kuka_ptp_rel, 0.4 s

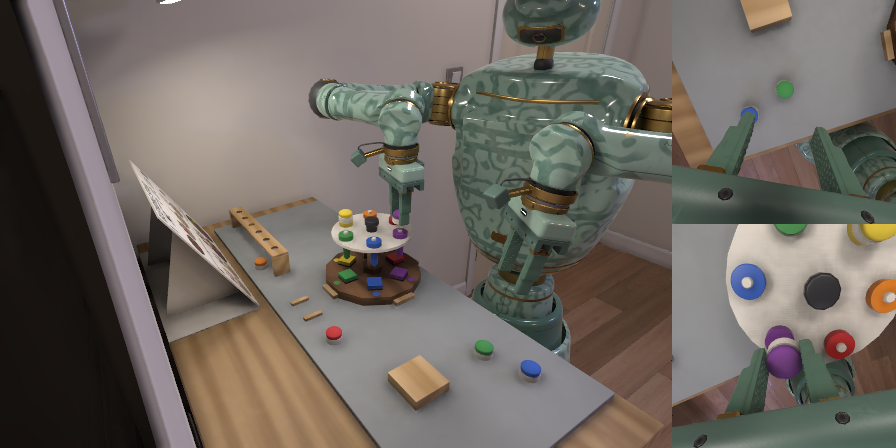R joints 108 34 -91 116 134 -110 143, 416 -109 182, -1 -1 -100, -42 -91 1, 30. L joints 105 47 -89 117 122 -99 -121, 465 162 181, 14 -14 -98, -67 -74 1, 54. Torso joints 285. Base. Camera 1019 376 550, -59 -67 -45, -73 68 -5

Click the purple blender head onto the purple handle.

R: PTP_REL {A1 -0.52, A2 -0.68, A3 -0.26, A4 -0.49, A5 -0.85, A6 0.43, A7 -0.07}
R: GRIP(19.4)
L: PTP_REL {A1 -10.06, A2 5.86, A3 -1.50, A4 -0.40, A5 -10.86, A6 4.49, A7 -5.57}
